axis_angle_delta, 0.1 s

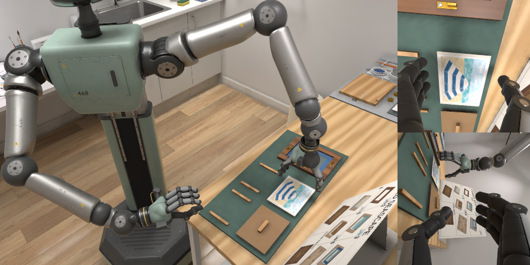R 420 305 124, -17 98 12, 3 -11 99, 40, tips 0 -30 145, 23 28 147, 0 28 147, -23 28 147. L 297 677 67, -1 -2 -100, 70 71 -2, 117, tips 0 68 145, 23 -67 147, 0 -67 147, -23 -66 147. Base. Camera 1032 339 904, -78 -1 -63, 3 100 -6

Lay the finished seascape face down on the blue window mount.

right position: 0.0 0.0 0.0; gripper: 4.0; thumb: 0.0 0.0 0.0; index: 0.0 0.1 0.0; middle: 0.0 0.1 0.0; ring: 0.0 0.1 0.0
left position: -0.1 0.0 -0.2; thumb: 0.0 0.0 0.0; index: 0.0 0.0 0.0; middle: 0.0 0.0 0.0; ring: 0.0 0.0 0.0
base: 0.0 0.0 0.0
